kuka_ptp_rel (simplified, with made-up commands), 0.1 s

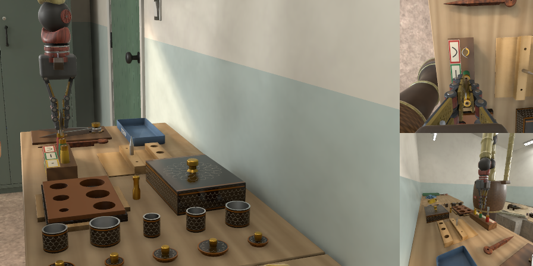R joints -45 18 41 108 0 12 -50, 328 293 134, 0 0 -100, 100 8 0, 8. Torso joints 406. Camera 345 -1112 449, 25 94 -25, 97 -25 1

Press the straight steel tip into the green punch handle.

PTP_REL {A1 -0.02, A2 0.27, A3 0.13, A4 -0.17, A5 0.00, A6 -0.23, A7 0.02}
GRIP(0.5)
